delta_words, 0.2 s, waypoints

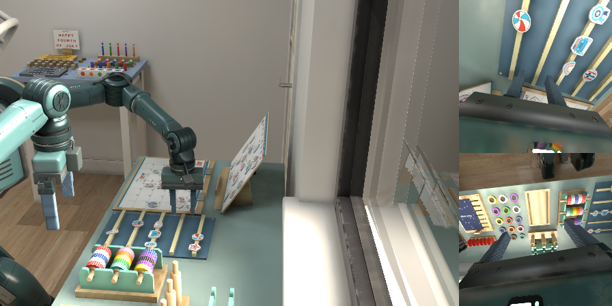R -303 499 870, 0 100 0, -5 0 100, 110. L -117 756 1309, 0 100 1, -100 0 -1, 41. Base. Camera 795, 1 41 91, 100 -2 0

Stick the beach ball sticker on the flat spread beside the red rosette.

R right 0 L right 26 down 5 near 48 ccw 1 B500500500
